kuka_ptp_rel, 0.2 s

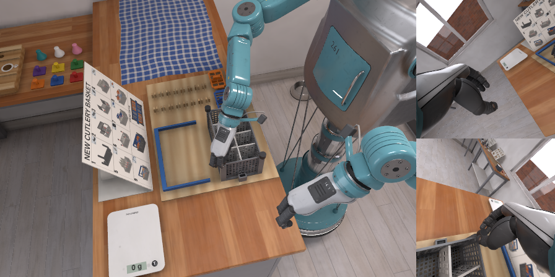R joints 76 3 -94 68 55 -49 40, 531 84 146, 0 0 -100, 80 60 0, 15, tips 15 32 124, 21 62 125, 4 61 125. L joints 87 73 -64 105 76 -80 30, 480 390 393, 0 0 -100, -100 1 0, 40, tips 15 -19 124, 21 -74 125, 4 -74 125. Torso joints 497. Base. Camera 706 564 1027, -15 -54 -83, -94 34 -5

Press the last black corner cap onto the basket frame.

R: PTP_REL {A1 -0.31, A2 -0.30, A3 -0.10, A4 -0.69, A5 0.08, A6 0.17, A7 -0.37}
R: GRIP(0.5)
L: GRIP(39.9)
